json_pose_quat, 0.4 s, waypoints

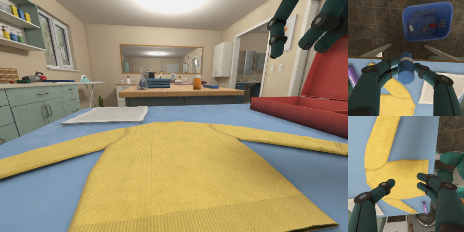R 384 -221 197, 1 16 -99, -100 9 1, 46, tips 0 -32 145, 12 31 147, -12 31 147. L 553 398 167, -1 1 -100, 100 0 -1, 26, tips 0 24 145, 12 -20 147, -12 -19 146. Base. Head -8 15. Camera 187 -13 147, 96 -14 -26, -14 -99 0
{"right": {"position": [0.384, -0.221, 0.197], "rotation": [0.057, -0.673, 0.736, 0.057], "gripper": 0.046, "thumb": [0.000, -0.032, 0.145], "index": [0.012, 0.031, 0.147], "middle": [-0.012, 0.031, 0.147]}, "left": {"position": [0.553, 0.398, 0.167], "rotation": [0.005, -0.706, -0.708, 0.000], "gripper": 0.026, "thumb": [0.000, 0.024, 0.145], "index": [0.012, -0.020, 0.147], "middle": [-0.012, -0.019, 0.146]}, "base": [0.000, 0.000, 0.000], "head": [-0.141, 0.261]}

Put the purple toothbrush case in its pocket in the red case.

{"right": {"position": [0.379, -0.203, 0.197], "rotation": [0.030, -0.708, 0.705, 0.037], "gripper": 0.047}, "left": {"position": [0.553, 0.399, 0.167], "rotation": [0.003, -0.705, -0.709, 0.000], "gripper": 0.011, "thumb": [0.000, 0.015, 0.142], "index": [0.012, -0.012, 0.145], "middle": [-0.012, -0.012, 0.144]}, "base": [0.000, -0.001, 0.000], "head": [-0.138, 0.261]}
